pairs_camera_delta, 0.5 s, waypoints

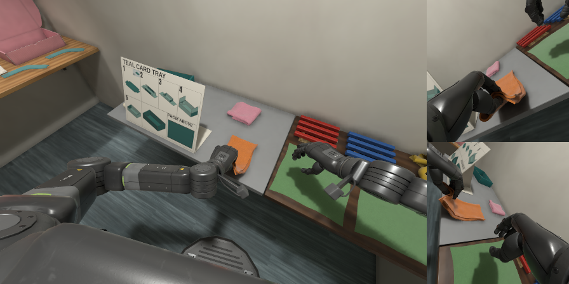R 289 71 573, -10 38 92, -36 -87 33, 31, tips 15 24 124, 21 70 125, 4 70 125, -12 70 121, -27 72 109. L 65 79 645, 16 34 93, -44 87 -24, 0, tips 15 -42 123, 21 -56 126, 4 -55 125, -13 -49 122, -27 -50 110. Base. Head 14 52. Camera 1442, 0 -61 -79

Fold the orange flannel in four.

R: position x=+0 y=+0 z=+0 grip=+1 thumb thumb_x=+0 thumb_y=+0 thumb_z=+0 index index_x=+0 index_y=+0 index_z=+0 middle middle_x=+0 middle_y=+0 middle_z=+0 ring ring_x=+0 ring_y=+0 ring_z=+0 little little_x=+0 little_y=-1 little_z=+0 | L: position x=+15 y=-31 z=+7 rotation rx=-10.2 ry=-5.6 rz=+1.8 thumb thumb_x=+4 thumb_y=-30 thumb_z=-16 index index_x=-2 index_y=+21 index_z=-9 middle middle_x=+1 middle_y=+10 middle_z=-4 ring ring_x=+0 ring_y=+0 ring_z=-1 little little_x=+0 little_y=-1 little_z=+0 | base forward=+0 left=+0 turn_left=+0.0
